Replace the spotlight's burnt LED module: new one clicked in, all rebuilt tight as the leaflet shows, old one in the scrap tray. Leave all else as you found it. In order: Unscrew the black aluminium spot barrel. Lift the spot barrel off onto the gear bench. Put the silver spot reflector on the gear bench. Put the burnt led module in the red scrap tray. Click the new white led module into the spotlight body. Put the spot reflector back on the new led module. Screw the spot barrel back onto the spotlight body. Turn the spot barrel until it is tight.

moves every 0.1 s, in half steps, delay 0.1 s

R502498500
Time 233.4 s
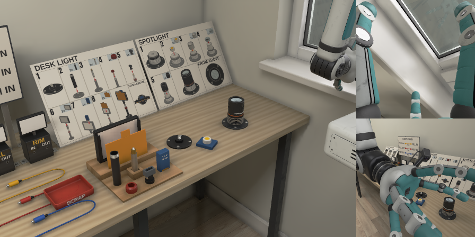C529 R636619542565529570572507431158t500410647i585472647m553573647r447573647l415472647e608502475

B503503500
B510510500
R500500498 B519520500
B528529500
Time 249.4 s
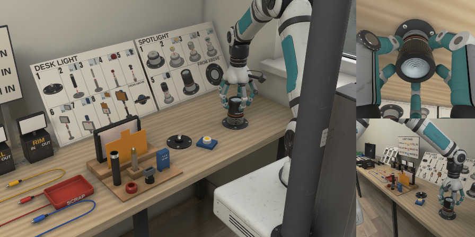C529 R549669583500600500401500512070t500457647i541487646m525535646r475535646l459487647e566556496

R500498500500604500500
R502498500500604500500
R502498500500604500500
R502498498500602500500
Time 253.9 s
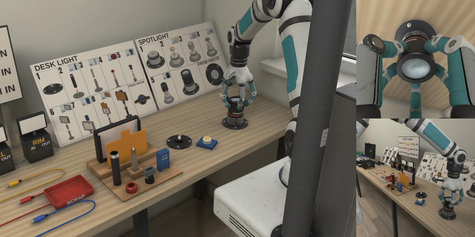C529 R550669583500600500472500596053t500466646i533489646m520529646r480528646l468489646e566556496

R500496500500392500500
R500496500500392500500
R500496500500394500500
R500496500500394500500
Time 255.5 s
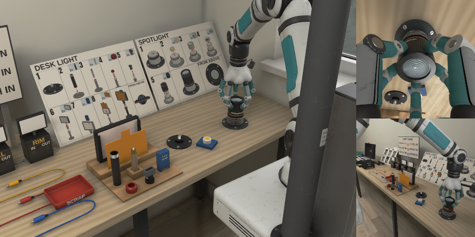C529 R549669583500600500493500400053t500466646i533489646m521528646r480528646l468490646e565555496

R502494498t500509497i487504496m493488496r508490496l512504496
R502496498t500499500i499500500m499500500r500499500l501500500
R502498498i501500500m500501500r499500500l499500500
hold
R502500498500504500500t500500499i500500499m500500499r500500499l500500499
R502500498500514500500i501500499m501500499r500501499l500500499
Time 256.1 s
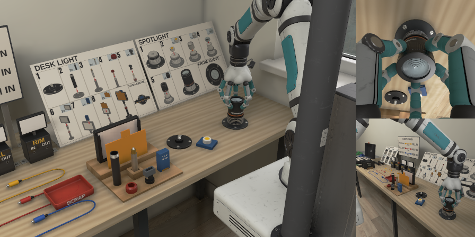C529 R550669583500600500493500400057t500464647i535488646m521530646r479529646l466489647e566555496

R500500498500548500500t500495500i504499500m503504500r498504500l496498500
R500500498500584500500t500493500i506498500m504505500r496506500l493497500
R502498500500602500500i505499501m503504501r496504501
R502498500500604500500
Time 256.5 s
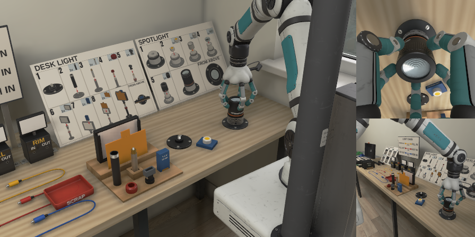C529 R549669583500600500451500413067t500458646i539487646m525534646r476534646l461487646e565556496

R502498498500604500500l499500500
R500498498500604500500
R500498498500604500500
R500498498500602500500
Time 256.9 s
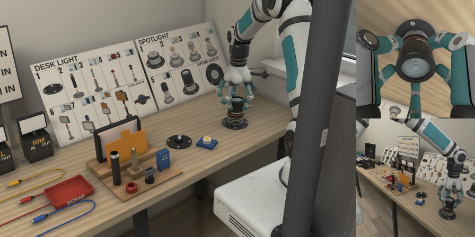C529 R549669583500600500404500474071t500457646i541487647m526535647r474535647l459487646e566556496

R502498498500602500500
R502498500500604500500
R502498500500604500500
R502498500500604500500
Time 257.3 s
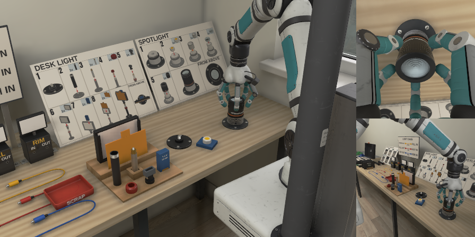C529 R549669583500600500413500549071t500457646i541487647m526535647r474535647l459487646e566556496

R502498498500604500500
R500498498500604500500
R500498498500602500500
R502498500500602500500
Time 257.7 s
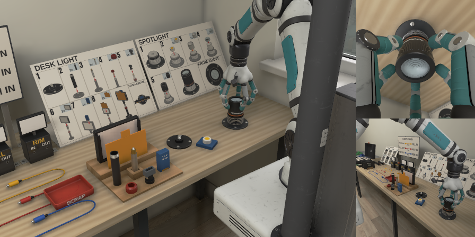C529 R549669583500600500473500596071t500457646i541487647m526535647r474535647l459487646e566556496

R502498500500604500500
R502498498500604500500
R500498498500604500500
R500498498500604500500
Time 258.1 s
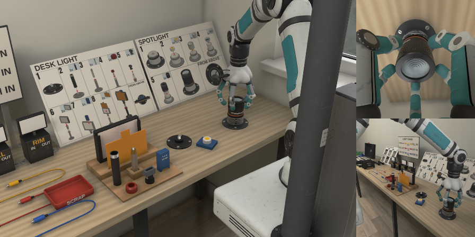C529 R550669583500600500549500587071t500457646i541487647m526535647r474535647l459487646e566556496

R502498498500604500500
R502498498500602500500
R502498500500602500500
R502498500500604500500
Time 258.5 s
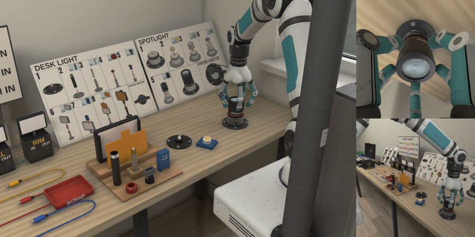C529 R549669583500600500596500528071t500457646i541487647m526535647r474535647l459487646e566556496

R502498498500604500500
R500498498500604500500
R500498498500604500500
R500498498500604500500
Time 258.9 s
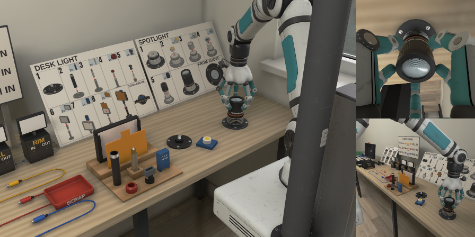C529 R549669583499600500588500452071t500457646i541487647m526535647r474535647l459487646e566556496

R502498498500602498500
R502498500500576498500
R500498500502534500500
hold
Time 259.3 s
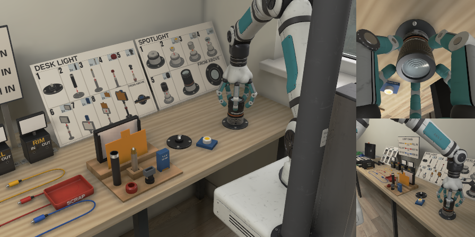C529 R549669583500600500542500409071t500457646i541487647m526535647r474535647l459487646e566556496

R502498498500500500500
hold
Rt500499501i499500500
Rt500503501i496501500m497497500r502497500l503501501
Rt500507500i493502500m495494500r505494500l506502500
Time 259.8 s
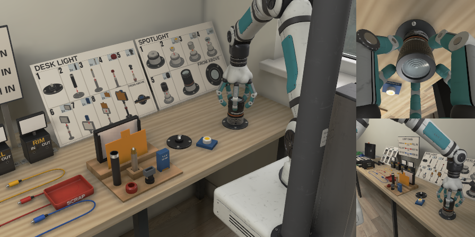C529 R549669583500600500541500409071t500456646i541487647m526535647r474535647l459487646e566555496

Rt500510500i495502500r506492500l509503500
R500498498500498500500t500506500i495502500m497495500r503496500l505502500
R500498498500486500500t500505500i495502500m499498500r501499500l505502500
R502498500500468500500t500506498i492502497m495493497r505493497l507502498
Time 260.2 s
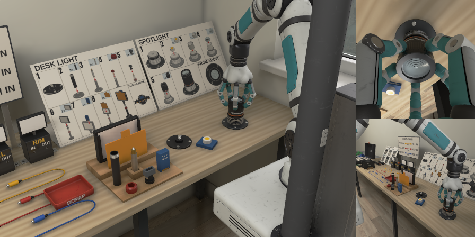C529 R549669583500600500542500409057t500464647i535489647m522530647r479529647l466489647e566555496

R502500500500442500500t500514494i481506491m487482491r513483491l518506492
R502498498500414500500t500520491i473508487m483476486r518476486l526509487
R502498498500398502500t500517492i477507489m485479488r517479488l523508489
R502496498500394502500t500516493i479506490m486480489r516481489l521508490
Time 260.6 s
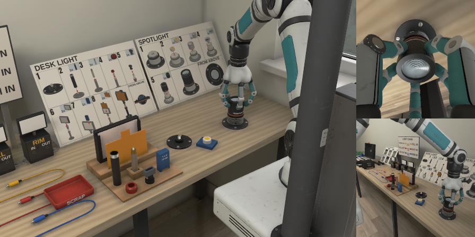C529 R549669583500600500576500434053t500466646i533490646m520529646r479528646l468489646e566556496

R502496498500394500500t500515493i479506491m486481490r515482490
R500496500500394500500
R500496500500394500500l520508491
R502496500500394502500t500516493r516481489l521508490
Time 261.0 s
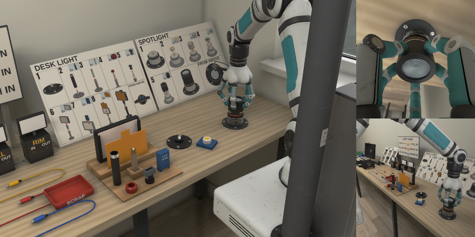C529 R549669583500600500600500508053t500466646i533490646m520528646r479528646l468489646e566556496

R502496500500394502500i478507490m485480489l522508489
R500496500500394500500
R500496500500392500500
R500496500500392502500
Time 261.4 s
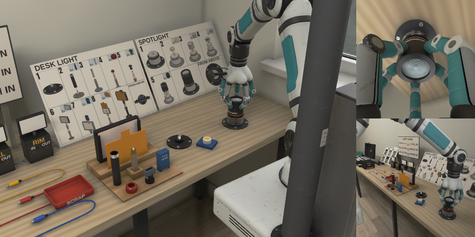C529 R549669583500600500563500577053t500466646i533490646m520528646r479528646l468489646e566556496

R500496500500394502500
R500496500500394500500
R500496500500394500500
R500496500500394500500t500517493r517481489l522509489
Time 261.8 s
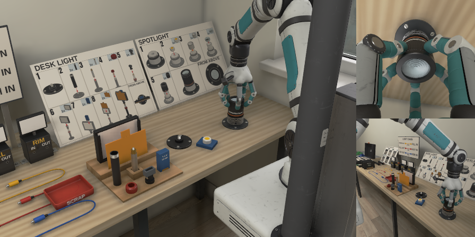C529 R550669583500600500488500599053t500466646i533490646m520528646r479528646l468489646e566555496

R500496500500394500500
R500496500500394500500
R500496500500394500500
R500496500500394500500
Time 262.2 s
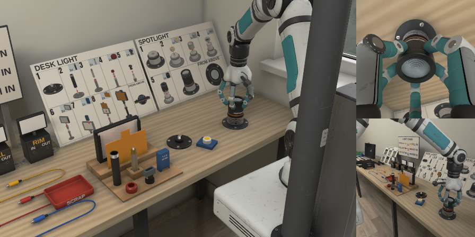C529 R550669583500600500421500561053t500466646i533489646m521528646r479528646l468489646e566555496

R500496498500394500500
R500496498500394500500
R500496498500392500500
R500496498500392500500
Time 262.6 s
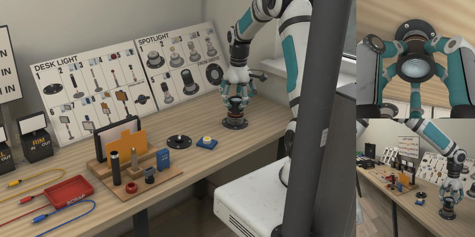C529 R550669583500600500401500485053t500466646i533489646m521528646r479528646l468489646e566555496

R500494498500394500500
R500494498500394500500
R500494498500394500500m484481489
R500492498500394500500
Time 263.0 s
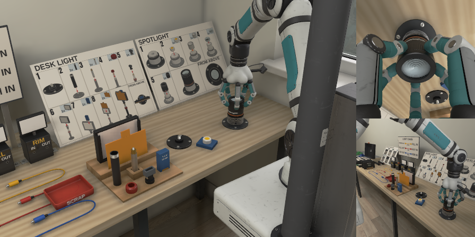C529 R550669583500600500442500418053t500466646i533489646m521528646r479528646l468489646e566555496

R500492498500422500500
R500492498500464500500
hold
hold
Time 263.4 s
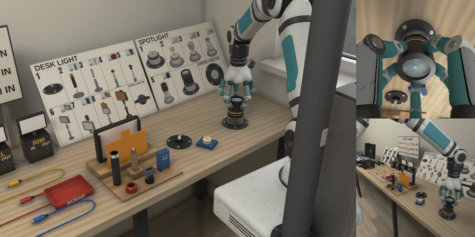C529 R549669583500600500494500400053t500466646i533489646m521528646r479528646l468489646e566555496

R502494498t500512495i484505493m488486493r512486493l515507493
R502496498t500503499i495502499m496496499r504496499l505502499
Rt500499500i501500500m500501500r499500500l500499500
R500498498500502500500
R500500498500504500500m500500499r500500499l500500499
R502500498500514500500t500499500i500500499m500500499r500501500l499500500
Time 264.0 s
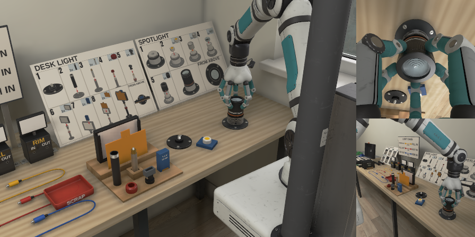C529 R549669583500600500494500400057t500464646i535489647m522530647r478529647l466489647e566555496

R502500498500550500500t500497500i502499500m501502500r498503500l497499500
R502500498500584500500t500493500i506498500m503505500r496506500l493498500
R500498498500600500500i507498500r497505500
R500498498500604500500i504499500m502503500r498503500
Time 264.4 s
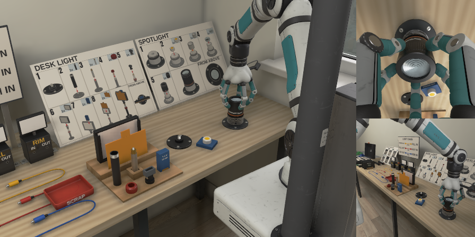C529 R549669583500600500460500409063t500461646i537488646m523532646r477532646l463488646e566555496

R502498500500604500500
R502498500500604500500
R502498498500604500500
R500498498500604498500
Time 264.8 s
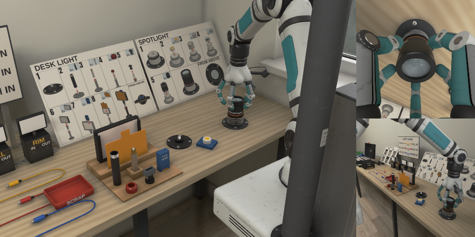C529 R549669583500600500407500464070t500457646i541487646m525535646r475535646l459487646e566556496

R500498498500604498500
R502498500500604500500
R502498500500604500500
R502498498500602500500
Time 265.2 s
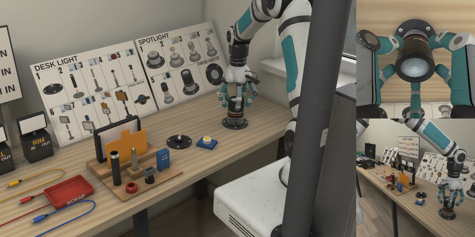C529 R549669583500600500409500541070t500457646i541487646m525535646r475535646l459487646e566556496

R500500498500602500500
R502498498500604500500
R502498498500604500500
R502498498500604500500
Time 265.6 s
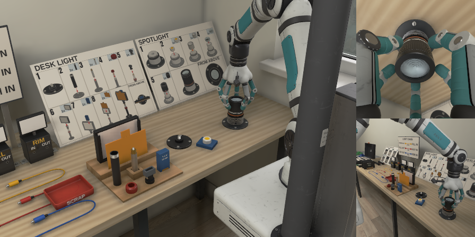C529 R549669583500600500464500593070t500457646i541487646m525535646r475535646l459487646e566556496

R502498500500604500500
R502498500500604500500
R502498498500604500500
R500498498500602500500
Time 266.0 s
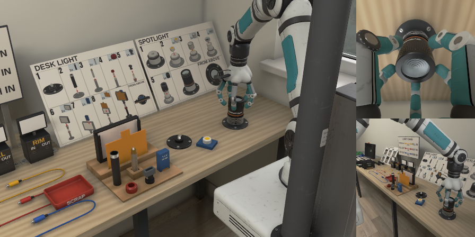C529 R550669583500600500540501592070t500457646i541487646m525535646r475535646l459487646e566556496

R500498500500602500500
R502498500500604500500
R502498498500604498500
R502498498500604498500
